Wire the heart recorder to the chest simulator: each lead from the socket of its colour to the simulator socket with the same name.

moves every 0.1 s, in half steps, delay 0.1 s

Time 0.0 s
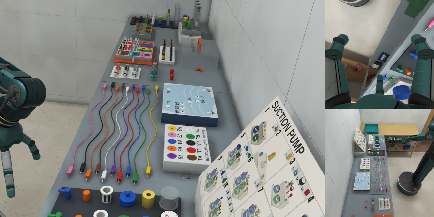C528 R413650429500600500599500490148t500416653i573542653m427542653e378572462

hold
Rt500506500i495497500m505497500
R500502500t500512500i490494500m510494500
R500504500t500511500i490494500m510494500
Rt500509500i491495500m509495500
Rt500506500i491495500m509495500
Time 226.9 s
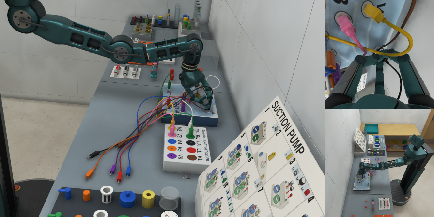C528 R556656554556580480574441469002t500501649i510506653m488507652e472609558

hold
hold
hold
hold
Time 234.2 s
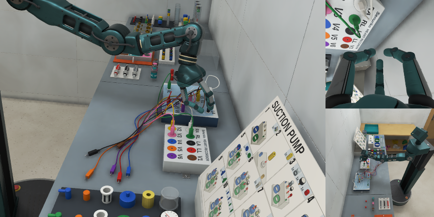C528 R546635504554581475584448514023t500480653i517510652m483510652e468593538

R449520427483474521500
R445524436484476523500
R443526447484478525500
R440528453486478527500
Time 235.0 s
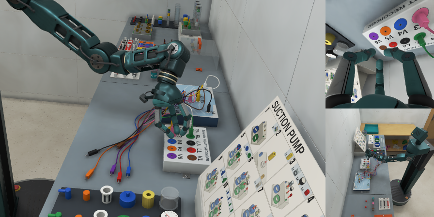C528 R521646481531591472585487552023t500480653i517510652m483510652e459607529

R432530483489482530500
R431530489489482530500
R430528493491484532500
R427526500491486532500
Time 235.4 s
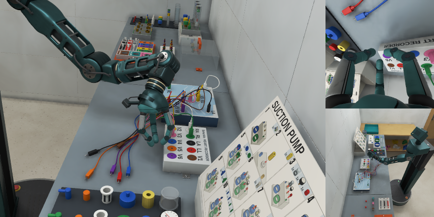C528 R506652477515594468577509563023t500480653i517510652m483510652e453617531

R426526504489486532500
R422524509489486532500
R421520513489486532500
R416518518489486532500
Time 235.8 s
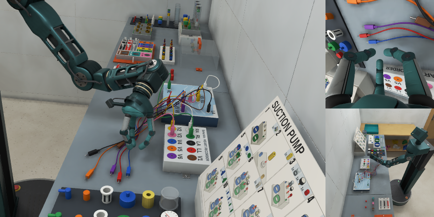C528 R489658478497592462566531569023t500480653i517510652m483510652e445627535

R413518523489488532500
R409516525489488532500
R411514527489490530500
R421514525492492526500
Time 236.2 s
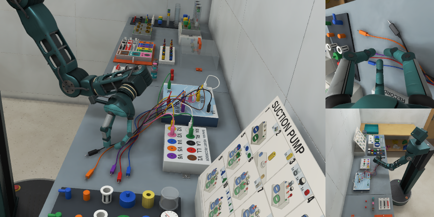C528 R469661483480586454549550571023t500480653i517510652m483510652e432638542

R435516521493494519500
R458520513494496513500
R477522508
R490516504
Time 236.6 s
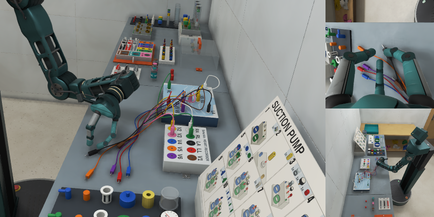C528 R457664486472581448539559570023t500480653i517510652m483510652e420645547

hold
hold
hold
R504500501502508500500
R506502501502516500500
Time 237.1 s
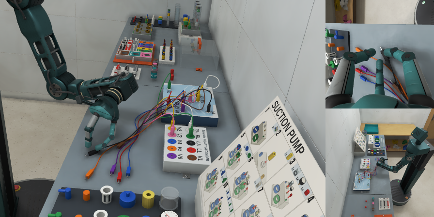C528 R456666487471581448539559570023t500480653i517510652m483510652e419645548

R508502501502518498500
R508504499504518497500
R504510499
R502516500
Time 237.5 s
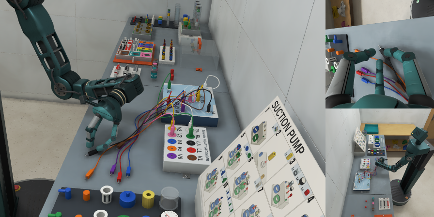C528 R458666487466582454548557566023t500480653i517510652m483510652e424643545

R498522502
R500520500500500500500t500503499i498499500m502499500
R500516500t500505499i496498500m504498500
R500512500t500505500
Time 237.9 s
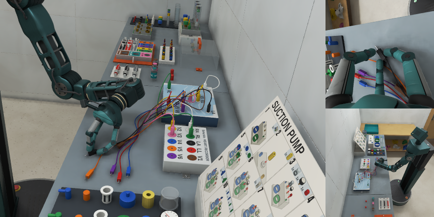C528 R458670487466582455549557566022t500480652i517510652m483510652e424643545

R500510500t500504501i497498501m503498501
R500510500t500504501i502501501m498501501
Rt500505500
R500512498t500506500
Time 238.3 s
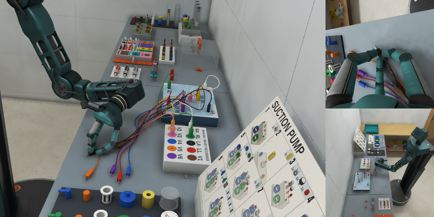C528 R458671487466582454550557565012t500486653i513507652m487508652e424642545

Rt500502500i501501501m499501501
Rt500506497i494497498m506497498
R500506500t500506496
R498498500
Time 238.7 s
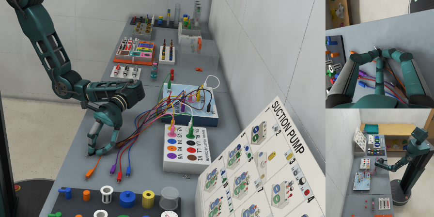C528 R458671487466582454550557565011t500489653i513507651m487508651e425642545

R498488500t500505497
R500476500i493496497m506496497
R500468500i492495496m508496496
R500470500i490495495m509495495
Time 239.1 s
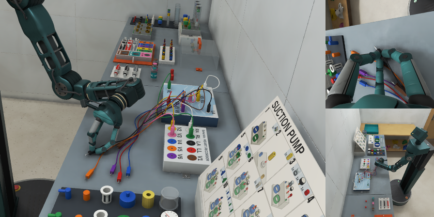C528 R458669487466582455549557566007t500493650i512507652m487507652e425642545

R500482500t500502499i490495494m511495494
Ri488494493m512494493
R500498500t500503499i487494493m513494493
Ri486493492m514493492
